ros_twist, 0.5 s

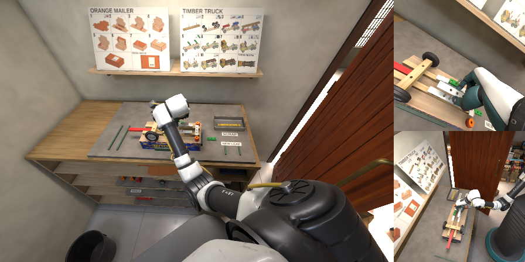R 573 -254 189, 10 8 -99, 80 -60 4, 6, tips 15 31 125, 16 60 126, 7 44 66, -10 41 59, -21 41 53. Base. Head -33 46. Camera 61 -46 689, 59 -37 -72, -54 -84 0

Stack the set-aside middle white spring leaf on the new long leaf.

twist: {linear: {x: 0.000, y: -0.001, z: -0.026}, angular: {x: 0.00, y: 0.00, z: 0.00}}
gripper: {position: 0.000}
thumb: {thumb_x: 0.000, thumb_y: 0.000, thumb_z: 0.000}
index: {index_x: 0.000, index_y: 0.000, index_z: 0.000}
middle: {middle_x: 0.000, middle_y: 0.000, middle_z: 0.000}
ring: {ring_x: 0.000, ring_y: 0.000, ring_z: 0.000}
little: {little_x: 0.000, little_y: 0.000, little_z: 0.000}
cmd_vel: {linear: {x: 0.000, y: 0.000}, angular: {z: 0.000}}
head: {pan: 0.00, tilt: 0.00}
